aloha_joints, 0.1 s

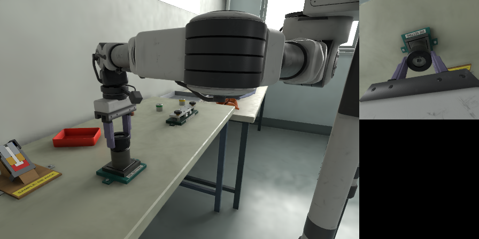R joints -97 94 92 109 87 87 -32, 589 319 104, -1 0 -100, -34 94 0, 57. Torso joints 640. Base. Camera 74 587 356, 68 -66 -33, -70 -72 1
[-1.691, 1.642, 1.602, 1.907, 1.513, 1.526, -0.555, 0.51, 0.640, 0.000, 0.000, 0.000]

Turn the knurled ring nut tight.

[-1.691, 1.633, 1.594, 1.900, 1.511, 1.532, -0.007, 0.42, 0.640, 0.000, 0.000, 0.000]
